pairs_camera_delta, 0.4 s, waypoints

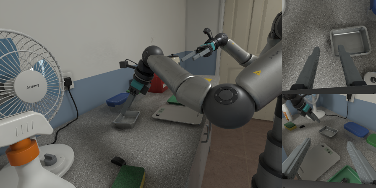R 243 -179 774, -83 51 -23, -34 -14 93, 80. L -58 54 603, -42 76 49, 29 -40 87, 40. Camera 341, -7 -95 -30

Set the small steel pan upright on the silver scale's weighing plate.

R: position x=+0 y=+0 z=+0 rotation rx=+0.0 ry=-0.1 rz=+0.0 | L: position x=-14 y=+28 z=+32 rotation rx=-1.2 ry=-2.4 rz=-1.9
